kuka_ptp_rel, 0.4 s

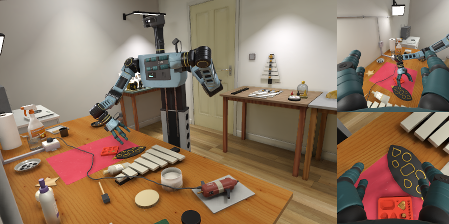R joints 37 16 -36 70 69 -95 -2, 464 -59 91, -31 53 -79, 86 51 0, 104, tips 19 -60 131, 19 60 132, -19 60 131, -19 -60 131. L joints 49 41 -5 80 -57 89 -143, 529 228 512, 13 -99 -7, -99 -12 -3, 112, tips 19 66 131, 19 -66 131, -19 -66 131, -19 66 131. Torso joints 786. Base. Camera 1343 714 568, -84 -45 -29, -45 89 -7

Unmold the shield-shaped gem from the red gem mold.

R: PTP_REL {A1 4.44, A2 -0.09, A3 -0.36, A4 -9.14, A5 -1.00, A6 -0.21, A7 -7.00}
R: GRIP(104.1)
L: PTP_REL {A1 -0.06, A2 0.04, A3 0.05, A4 0.09, A5 0.03, A6 -0.01, A7 0.03}
